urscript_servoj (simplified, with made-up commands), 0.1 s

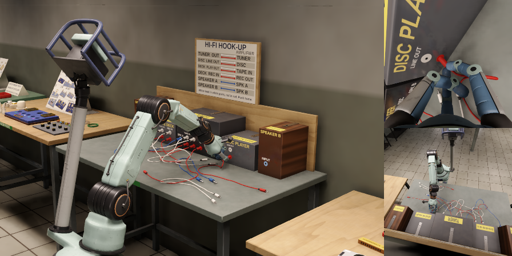R joints -14 20 86 -38 20 -137, 705 129 42, 71 1 -70, -70 -1 -71, 12, tips 0 28 99, 7 1 143, -8 1 143. Torso joints 44. Base. Camera -931 -1426 745, 66 72 -24, 74 -68 0
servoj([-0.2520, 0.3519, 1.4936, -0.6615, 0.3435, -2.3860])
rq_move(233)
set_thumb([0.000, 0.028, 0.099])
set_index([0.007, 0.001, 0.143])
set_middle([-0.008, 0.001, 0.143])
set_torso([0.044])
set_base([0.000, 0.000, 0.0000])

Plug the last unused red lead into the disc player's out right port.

servoj([-0.2520, 0.3508, 1.4961, -0.6605, 0.3448, -2.3866])
rq_move(215)
set_thumb([0.000, 0.028, 0.101])
set_index([0.014, 0.005, 0.143])
set_middle([-0.015, 0.005, 0.142])
